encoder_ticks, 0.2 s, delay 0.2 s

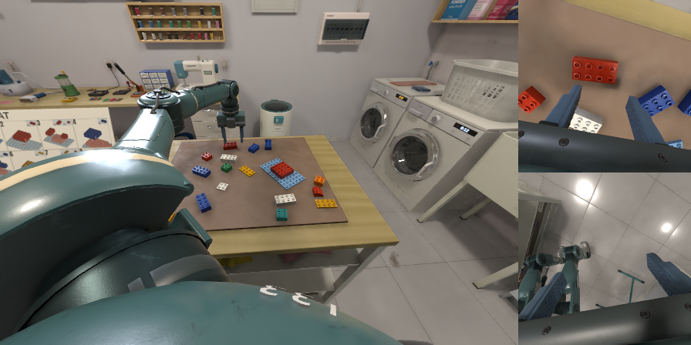R joints 28 105 -8 120 -68 101 -153, 302 -413 229, 0 0 -100, 0 -100 0, 110. L joints 90 63 -96 44 95 -86 32, 483 612 64, -1 0 -100, 77 -63 -1, 62. Torso joints 402. Base. Head 45 41. Camera 89 59 458, 53 53 -66, 71 -71 0
2368,3242,1952,3408,1273,3193,305,110,3070,2763,950,2548,3126,1069,2408,62,402,0,0,2048,2559,2517

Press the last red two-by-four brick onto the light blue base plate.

2367,3242,1954,3408,1274,3194,305,110,3056,2701,957,2365,3132,1065,2363,62,402,0,0,2048,2559,2517
